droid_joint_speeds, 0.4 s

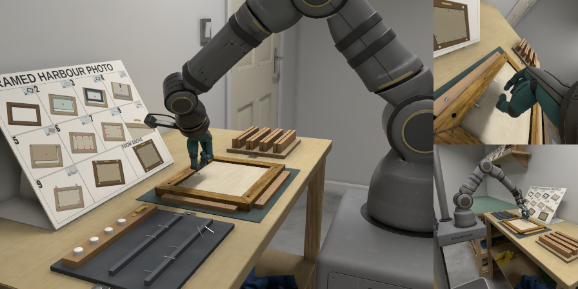R joints -8 31 -7 101 -41 58 118, 488 -89 39, 1 0 -100, -2 -100 0, 3, tips 15 28 91, 15 51 91, 6 36 61. Torso joints 539. Base. Camera 88 725 352, 39 -88 -27, -91 -40 0

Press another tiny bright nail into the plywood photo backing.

[-0.58, -0.03, 0.23, 0.03, 0.27, 0.49, 0.66, 0.95, 0.000, 0.000, 0.000, 0.000, 0.000, 0.000, 0.000, 0.000, 0.000, 0.000, 0.000, 0.000, 0.000]
